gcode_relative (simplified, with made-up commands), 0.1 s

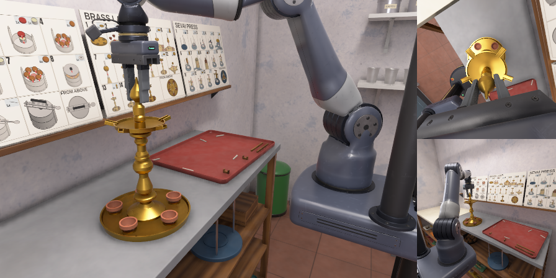R 483 351 314, 0 0 -100, 99 -11 0, 35. Base. Camera 1 829 427, 49 -81 -31, -85 -52 0

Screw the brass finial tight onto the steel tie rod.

G91 G1 X-1.0 Y0.2 Z0.0 A0.0 B0.1 C-11.3 S7.7
